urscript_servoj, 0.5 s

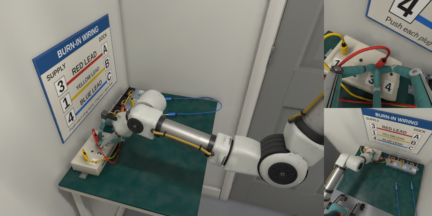R joints 17 -10 7 83 -8 -54 87, 710 -238 49, 70 -2 -71, -5 -100 -3, 1, tips 0 -11 198, 4 7 197, -2 -2 195. Torso joints 504. Base. Camera 319 288 669, 22 -76 -60, -96 -28 0
servoj([0.2883, -0.1703, 0.1155, 1.4513, -0.1378, -0.9457, 1.5256])
rq_move(253)
set_thumb([0.000, -0.011, 0.198])
set_index([0.004, 0.007, 0.197])
set_middle([-0.002, -0.002, 0.195])
set_torso([0.504])
set_base([0.000, 0.000, 0.0000])

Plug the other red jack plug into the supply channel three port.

servoj([0.2937, -0.1758, 0.1150, 1.4969, -0.1389, -0.9847, 1.5166])
rq_move(213)
set_thumb([0.000, -0.019, 0.200])
set_index([0.017, 0.009, 0.200])
set_middle([-0.020, 0.012, 0.201])
